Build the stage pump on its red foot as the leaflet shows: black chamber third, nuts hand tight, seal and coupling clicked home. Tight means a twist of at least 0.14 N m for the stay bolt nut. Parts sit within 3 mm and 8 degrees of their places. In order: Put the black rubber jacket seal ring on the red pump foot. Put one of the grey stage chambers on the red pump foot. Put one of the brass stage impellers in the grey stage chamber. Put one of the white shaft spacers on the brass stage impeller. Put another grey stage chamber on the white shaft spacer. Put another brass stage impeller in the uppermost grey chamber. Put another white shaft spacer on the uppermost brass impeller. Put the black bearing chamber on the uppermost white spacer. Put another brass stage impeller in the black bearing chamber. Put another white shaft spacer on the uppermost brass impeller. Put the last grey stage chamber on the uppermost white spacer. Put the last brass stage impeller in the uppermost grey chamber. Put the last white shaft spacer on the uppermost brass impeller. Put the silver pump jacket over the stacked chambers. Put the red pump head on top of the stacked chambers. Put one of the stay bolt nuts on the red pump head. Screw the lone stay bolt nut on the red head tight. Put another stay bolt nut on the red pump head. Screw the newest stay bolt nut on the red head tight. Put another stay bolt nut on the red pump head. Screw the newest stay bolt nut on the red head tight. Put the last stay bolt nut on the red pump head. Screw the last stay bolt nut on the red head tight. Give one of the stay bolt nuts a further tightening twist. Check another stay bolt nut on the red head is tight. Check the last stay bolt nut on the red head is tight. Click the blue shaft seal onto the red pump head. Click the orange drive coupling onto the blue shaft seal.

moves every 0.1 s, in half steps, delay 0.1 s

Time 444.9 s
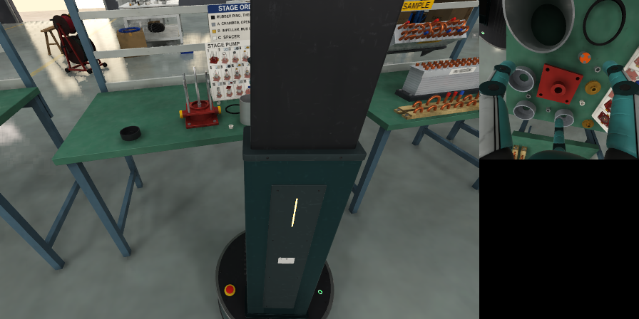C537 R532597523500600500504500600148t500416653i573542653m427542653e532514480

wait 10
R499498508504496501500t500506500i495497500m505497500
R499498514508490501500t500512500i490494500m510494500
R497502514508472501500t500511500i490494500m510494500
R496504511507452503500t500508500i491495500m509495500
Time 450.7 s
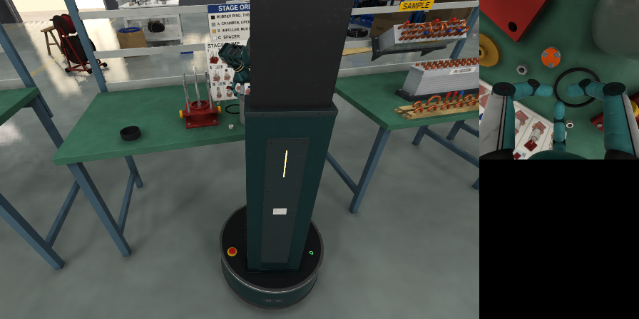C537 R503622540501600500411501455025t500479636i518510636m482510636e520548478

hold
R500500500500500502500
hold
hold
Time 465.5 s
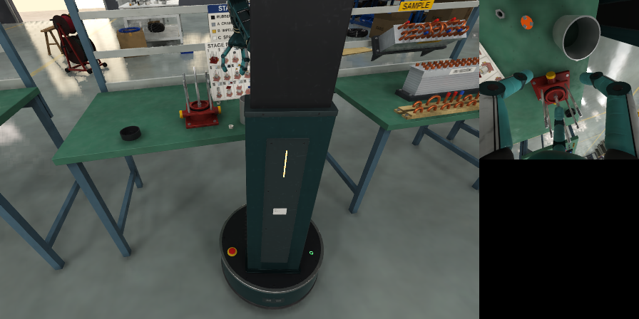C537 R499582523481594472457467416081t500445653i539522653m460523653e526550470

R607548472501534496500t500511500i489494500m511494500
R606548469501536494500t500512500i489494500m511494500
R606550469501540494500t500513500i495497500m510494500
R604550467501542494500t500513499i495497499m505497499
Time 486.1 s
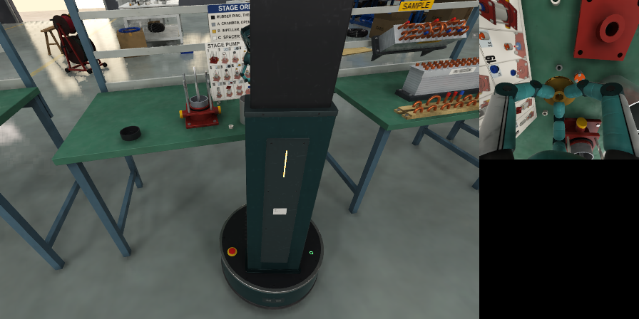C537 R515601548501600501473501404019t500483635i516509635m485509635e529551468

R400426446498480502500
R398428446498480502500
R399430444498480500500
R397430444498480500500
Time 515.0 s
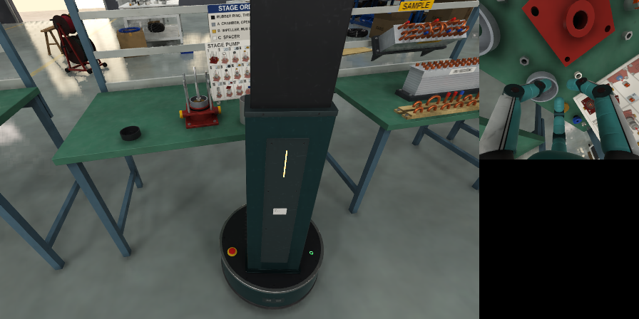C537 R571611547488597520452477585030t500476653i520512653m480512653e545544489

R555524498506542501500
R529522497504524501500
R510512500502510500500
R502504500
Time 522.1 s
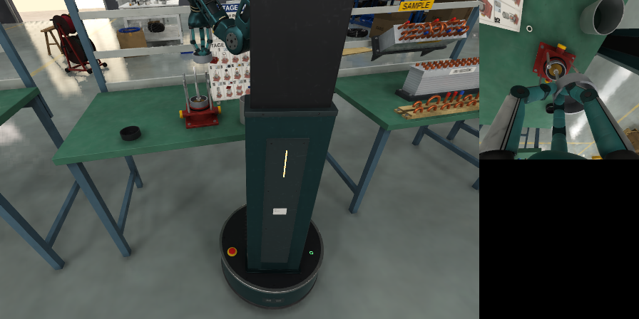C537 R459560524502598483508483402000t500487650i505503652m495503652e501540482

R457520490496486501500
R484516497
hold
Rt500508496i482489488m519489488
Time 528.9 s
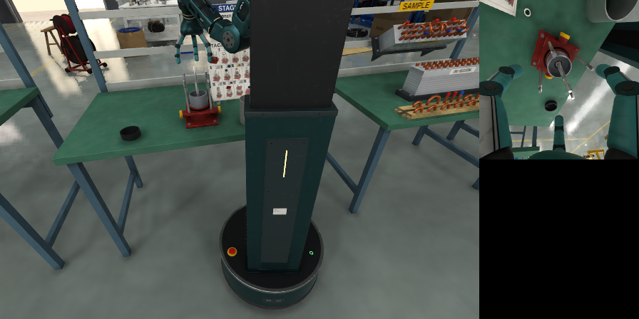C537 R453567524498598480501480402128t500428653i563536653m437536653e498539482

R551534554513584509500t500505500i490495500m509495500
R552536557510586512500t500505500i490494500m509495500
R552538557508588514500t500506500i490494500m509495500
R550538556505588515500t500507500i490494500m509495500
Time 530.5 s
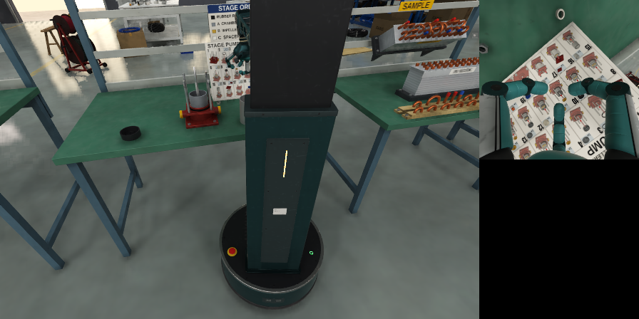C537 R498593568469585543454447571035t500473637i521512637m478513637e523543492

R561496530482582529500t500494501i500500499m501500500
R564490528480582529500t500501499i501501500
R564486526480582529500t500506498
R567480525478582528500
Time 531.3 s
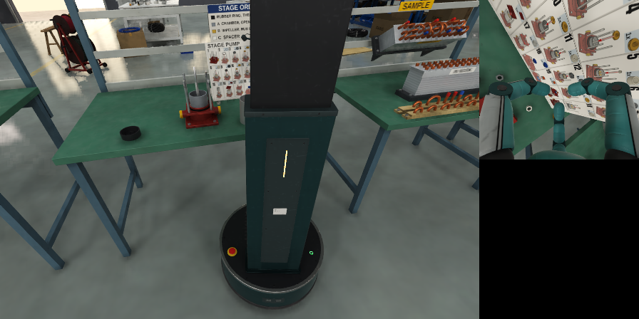C537 R527586579490590543571476566032t500475636i521512636m479512636e538539500

R580464519475582522500
R582462518476582520500
R582460518476584518500
R584458516477586516500
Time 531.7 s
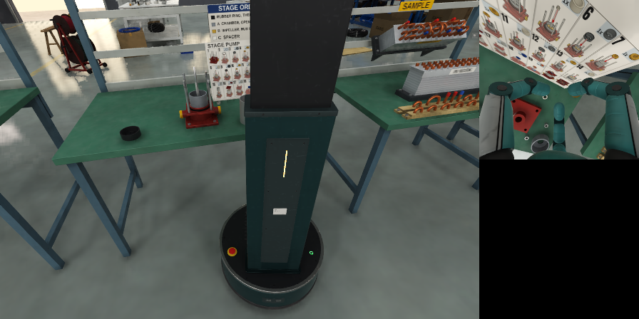C537 R545579582498595530599498515032t500475636i521512636m479512636e546535504

R585458514479586516500
R587458514479586514500
R587458514477586512500
R583458514480582508500
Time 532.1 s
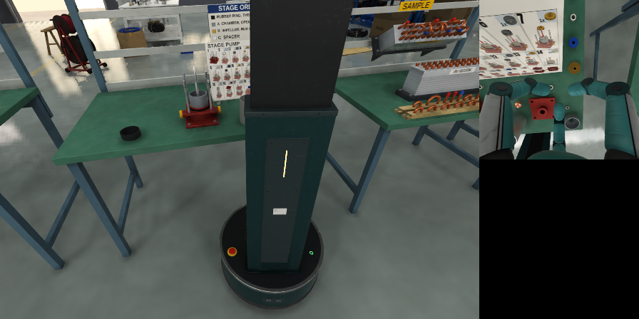C537 R563570585500599514588506453032t500475636i521512636m479512636e554530508

R577462515483576505500
R561470512485562503500
R542478506489544502500
R522488502496524499500
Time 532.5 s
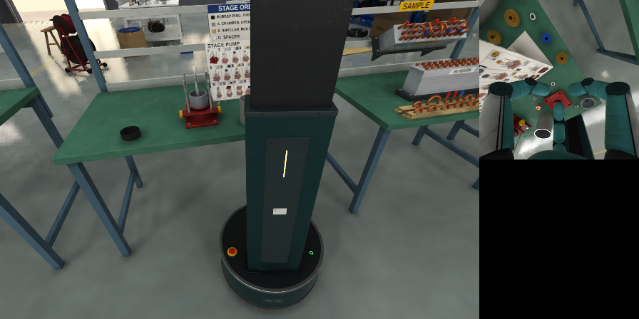C537 R578563587500600501554501416032t500475636i521512636m479512636e561522513

R508496501498510498500
R500500500
hold
hold
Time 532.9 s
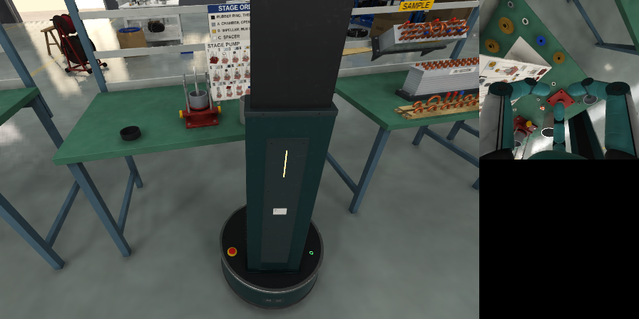C537 R579562587500600500547500412032t500475636i521512636m479512636e561521514

hold
hold
R500504500
R500514500e500514500
R500524500e500528500
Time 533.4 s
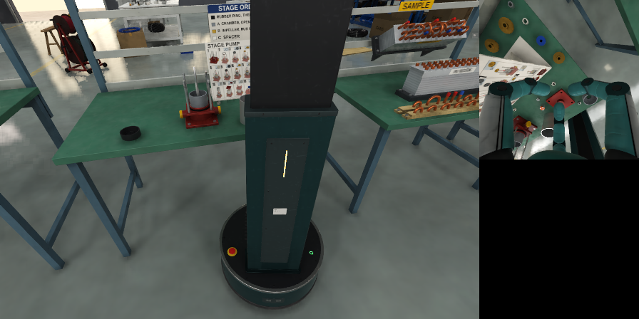C537 R579562587500600500547500412032t500475636i521512636m479512636e561521514

R500534500e500538500
R500540500e500540500
R500550500e500544498
R500554500e500546498
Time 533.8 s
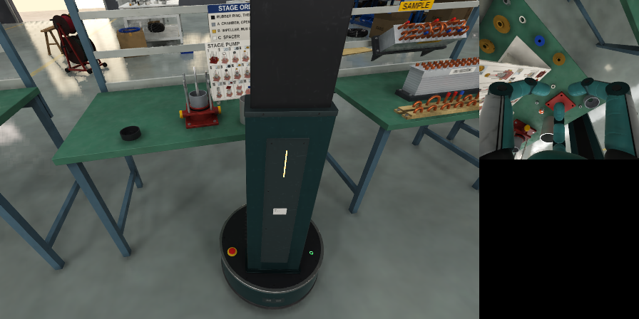C537 R579570587500600500548500412032t500475636i521512636m479512636e561528514

R500548500e500546498
R500546500e500546498
R500544500e500544500
R500544500e500544500
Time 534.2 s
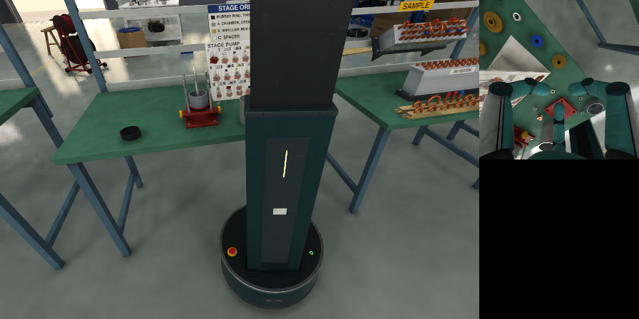C537 R579581587500600500547500412032t500475636i521512636m479512636e561538514

R500544500e500544500
R500542500e500544500
R498542500e500544500
R500544500e500544500
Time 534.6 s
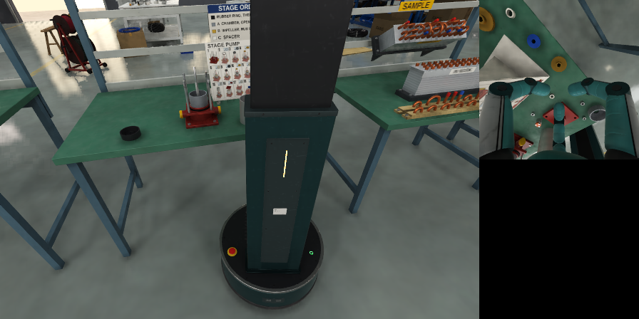C537 R579590587500600500548500412032t500475636i521512636m479512636e561547513

R500542500e500544500
R500542500e500544500
R500542500e500544500
R500544500e500544500
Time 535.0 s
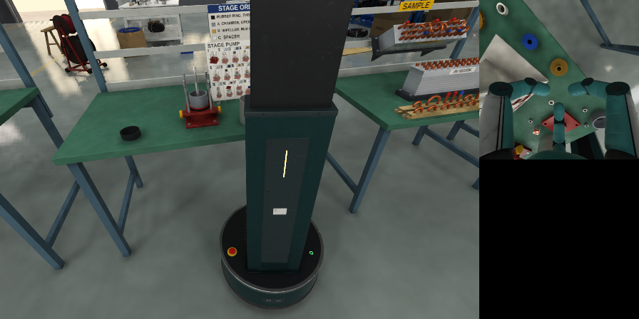C537 R579599587500600500548500412032t500475636i521512636m479512636e561557513

R500544500e500544500
R500546500e500544500
R500542500e500542500
R500542500e500542500
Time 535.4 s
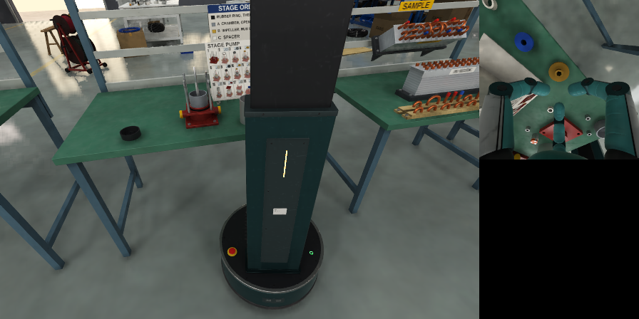C537 R579609587500600500548500412032t500475636i521512636m479512636e561566514

R500540500e500542500
R500542500e500542500
R500538500e500542500
R500530500e502540502
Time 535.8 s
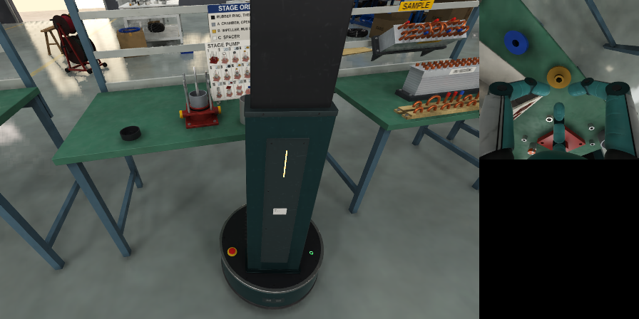C537 R579618587500600500548500412032t500475636i521512636m479512636e561575514

R500520500e502530502
R500510500
hold
hold
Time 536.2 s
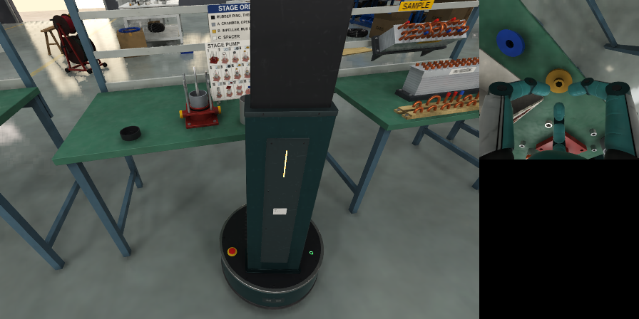C537 R579621587500600500548500412032t500475636i521512636m479512636e561581514

hold
R498512500500490500500
R498524498500480500500
R498536498500472500500
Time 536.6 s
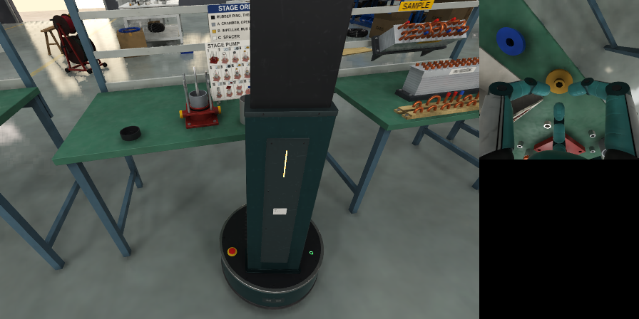C537 R579623587500600500552500414032t500475636i521512636m479512636e561581514

R498542498502470502500
R500538498500478500500
R502528500
R500514500
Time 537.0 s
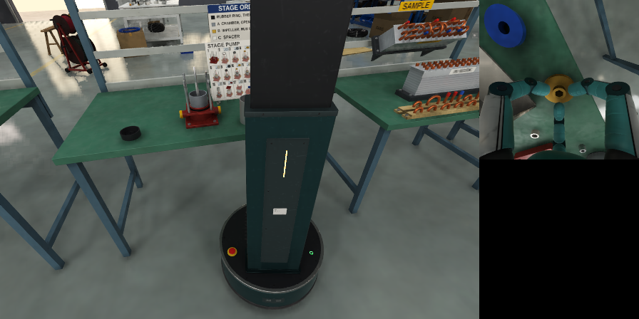C537 R579631587500600500566500425032t500475636i521512636m479512636e563580514

hold
hold
R500502500t500504500i496498500m504498500
hold
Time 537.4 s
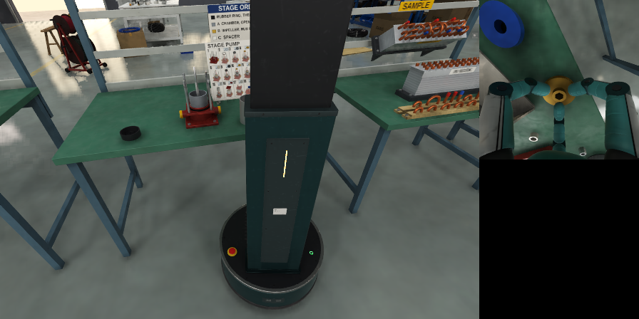C537 R579632587500600500566500425032t500476636i521512636m479512636e562580514

Rt500504500i496498500m504498500
Rt500503500i496498500m504498500
Rt500503500i496498500m504498500
Rt500503500i501500500m500500501
Rt500500499i497499498m502499498
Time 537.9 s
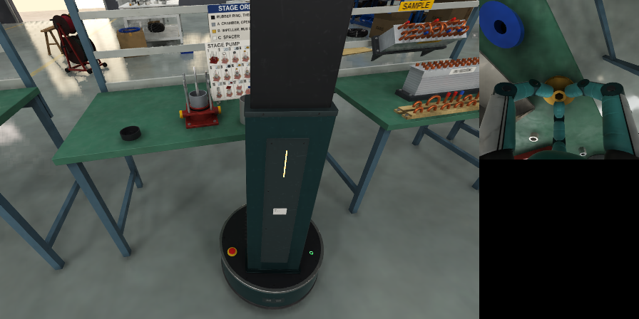C537 R579632587500600500566500425021t500481637i517510637m484509637e562580514

Rt500503497i493496495m507496495
Rt500506495i489493492m511494492
Rt500507496
Ri490494494
Rm509495494
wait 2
R500488500
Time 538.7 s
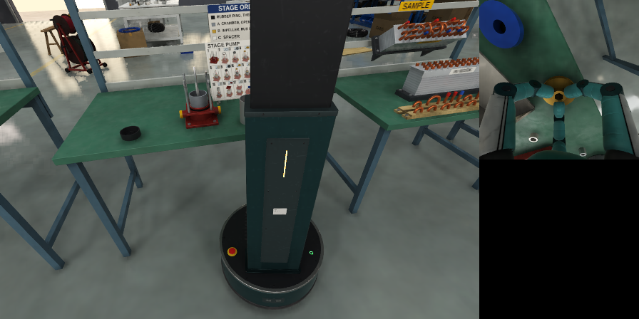C537 R579632587500600500566500425019t500482635i515509635m485508635e562580514

R500474500
R500462500
R500458498502504502500
R504466491501522504500
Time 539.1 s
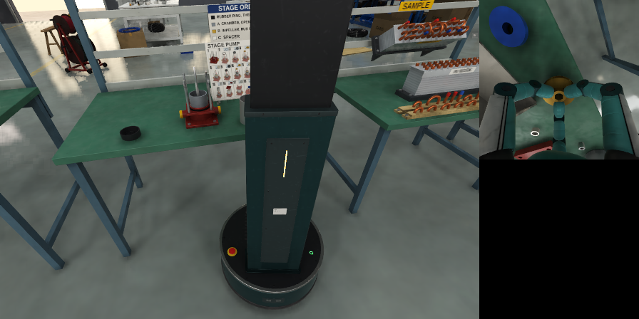C537 R579627587500600500566500425019t500482635i515509636m485508635e563580514

R504476478501538504500
R495482462503538507500
R481482452507530507500
R452486442506510503500
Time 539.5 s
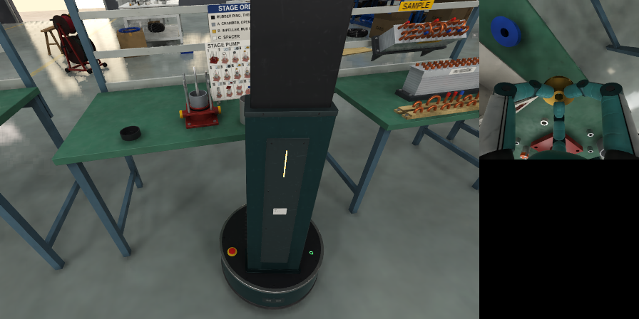C537 R579621583497600502548503412019t500482635i515509636m485508635e562585510

R424492439504490499500
R397500444501468496500
R381508453498454491500
R381512463494448491500
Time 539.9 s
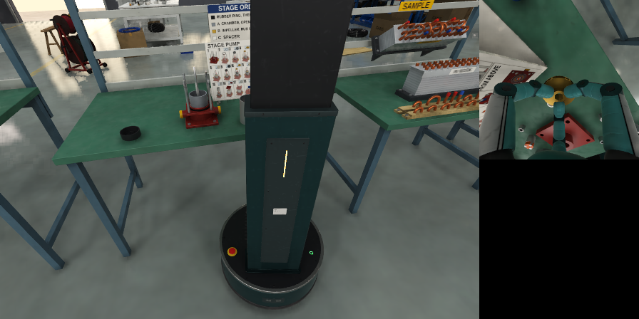C537 R564620571497600506552507415019t500482635i515509636m485508635e553596499

R394512470494452491500
R423508479495464495500
R452504487496476497500
R479502494
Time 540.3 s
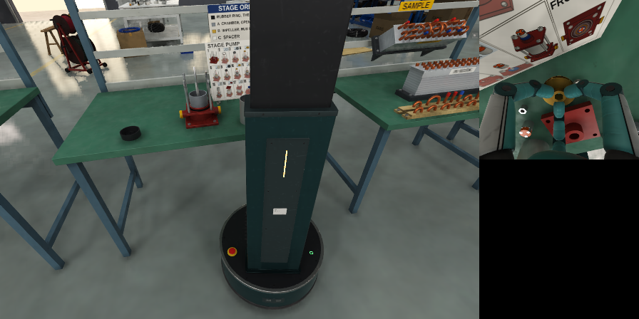C537 R543622564502600503576500436019t500482635i515509636m485508635e543600497

hold
R500500500
hold
hold
R500494500
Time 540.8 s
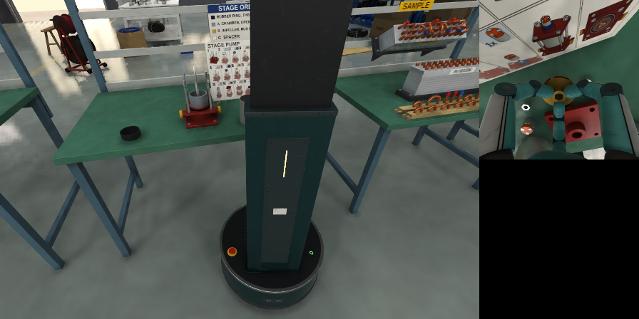C537 R540622563502600502579499439019t500482635i515509636m485508635e542600497

R500484500e500484500
R500472500e500470500
R500460500e500460500
R500452500e500458502
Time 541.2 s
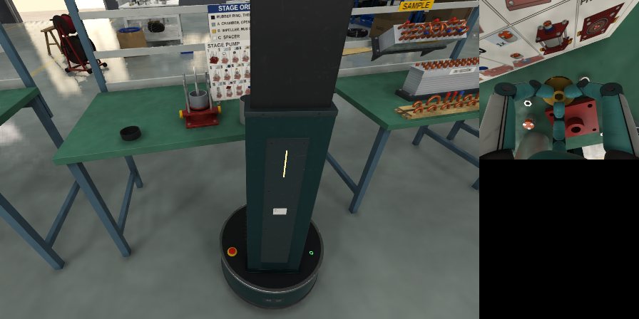C537 R540618563502600502579499439019t500482635i515509636m485508635e542597497

R500446500e501454504
R500450500e501454504
R500454500e500456502
R500456500e500458500
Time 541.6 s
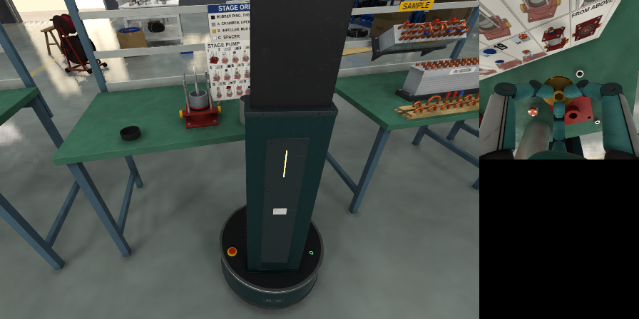C537 R540607563502600502579499439019t500482635i515509636m485508635e543587498

R500460500e500458500
R500460500e500458500
R500460500e500458498
R500458500e500458500
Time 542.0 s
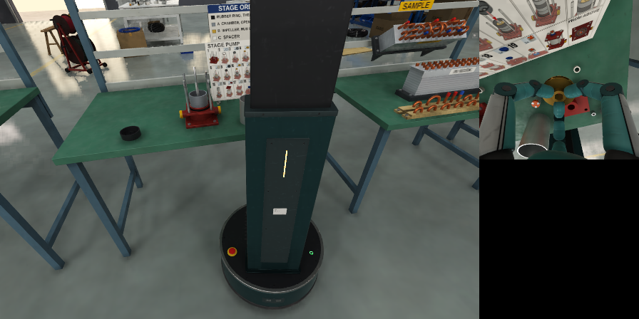C537 R540598563502600502579499439019t500482635i515509636m485508635e543578498

R500456500e500458500
R500456500e500458500
R500456500e500458500
R500458500e500458500
